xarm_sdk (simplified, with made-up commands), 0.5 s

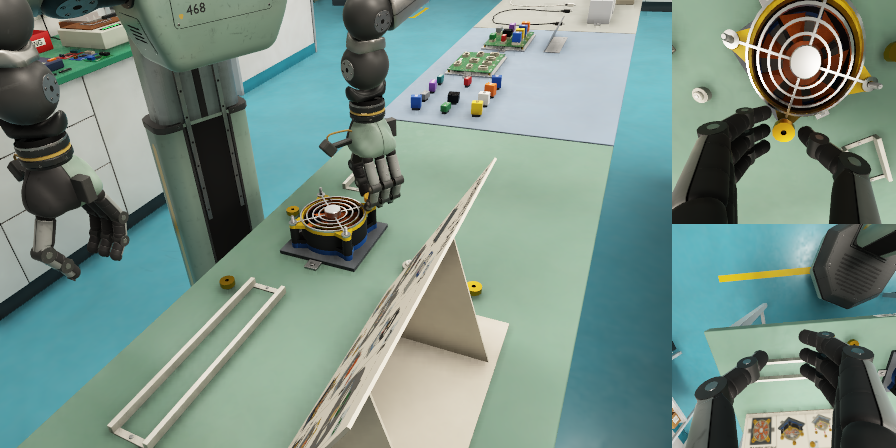R 366 -386 162, -1 0 -100, -41 91 0, 36, tips 0 -28 145, 23 25 146, 0 26 146, -23 26 147. L 406 89 80, 3 -1 -100, -99 15 -3, 31, tips 0 26 145, 23 -23 146, 0 -24 147, -23 -23 146. Base. Camera 1059 -462 573, -68 49 -54, 62 78 -8
right.set_servo_cartesian([366.4, -385.7, 162.2, 180.0, -0.3, -155.7])
right.set_gripper_position(240)
right.move_thumb(0.0, -27.6, 144.6)
right.move_index(23.0, 25.5, 146.3)
right.move_middle(0.0, 25.6, 146.3)
right.move_ring(-23.0, 25.8, 146.5)
left.set_servo_cartesian([405.9, 88.9, 80.0, -178.4, -0.5, -98.7])
left.set_gripper_position(212)
left.move_thumb(0.0, 25.5, 144.7)
left.move_index(23.0, -22.9, 146.2)
left.move_middle(0.0, -23.6, 146.8)
left.move_ring(-23.0, -23.0, 146.3)
base.move(0.0, 0.0, 0.0)

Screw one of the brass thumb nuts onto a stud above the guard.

right.set_servo_cartesian([366.4, -385.7, 162.3, 179.9, -0.3, -155.7])
right.set_gripper_position(239)
right.move_thumb(0.0, -28.1, 144.9)
right.move_index(23.0, 25.0, 146.5)
right.move_middle(0.0, 25.9, 146.3)
right.move_ring(-23.0, 25.7, 146.2)
left.set_servo_cartesian([406.0, 88.9, 80.0, -178.4, -0.5, -98.8])
left.set_gripper_position(47)
left.move_thumb(0.0, 18.2, 144.6)
left.move_index(23.0, -15.5, 146.2)
left.move_middle(0.0, -17.5, 146.6)
left.move_ring(-23.0, -15.4, 146.3)
